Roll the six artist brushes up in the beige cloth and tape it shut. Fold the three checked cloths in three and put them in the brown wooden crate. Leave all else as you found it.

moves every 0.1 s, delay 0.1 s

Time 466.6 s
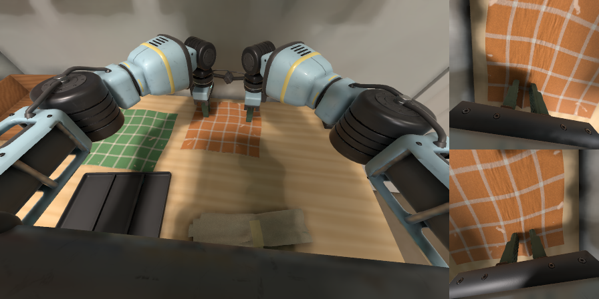C555 R525610362500600501514499599023e561550294 L484608368500600500485500401022e439549305 E505555

hold
hold
L500503500
R501503500500500500496 L500503500499500500495
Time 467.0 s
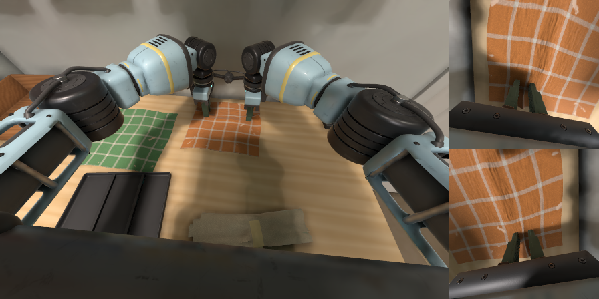C555 R525610362500600500514500599018e561550294 L484608368500600501485501401019e439549305 E505555

hold
L499504500
R501504500
R501504500500500500495 L499503500500500500496
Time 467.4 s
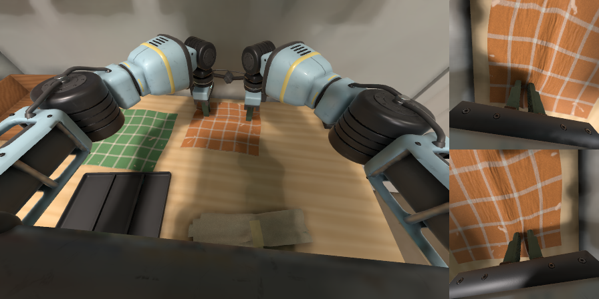C555 R525610362500600500514500599015e561550294 L484608368500600500485500401015e439549305 E505555

hold
R501503500 L499504500
hold
R501504500499500499497 L499504500499500500497
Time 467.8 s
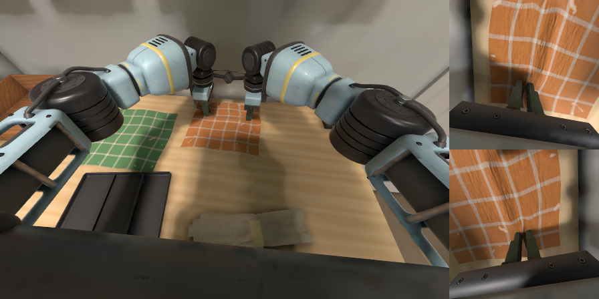C555 R524610362500600501514499599011e562550294 L484608368500600501485501401011e439549305 E505555

L499504500499500500497
hold
R501503500 L499503500
R501503500500501500497 L499503500500500501497
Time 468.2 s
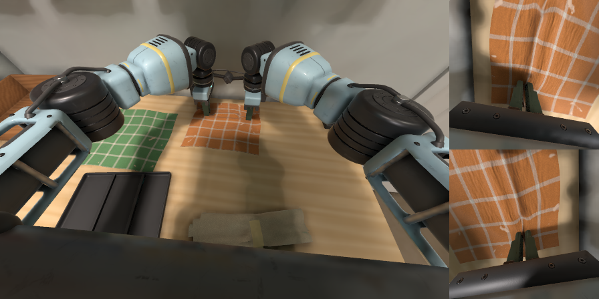C555 R524610362500600500514500599006e561550294 L485608368501600500485500401008e439549305 E505555

hold
R502503500500500500505 L498504501500500500505
hold
R502504500499500499495 L498504500500499500495
